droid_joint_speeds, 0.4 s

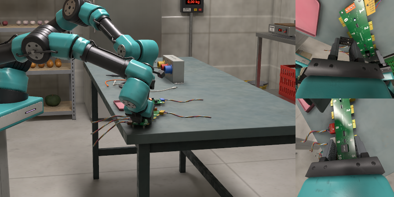R joints 0 68 44 32 78 80, 788 -116 28, -13 78 -61, 99 8 -10, 51. L joints -23 62 64 -17 68 -95, 738 -9 66, -9 -1 -100, 80 -60 -7, 29. Camera 1399 -1726 487, -34 92 -22, 94 35 1

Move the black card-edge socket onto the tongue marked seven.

[0.00, 0.00, 0.00, 0.00, 0.00, 0.00, 0.59, 0.00, 0.03, 0.10, 0.13, 0.05, -1.74, 0.80]
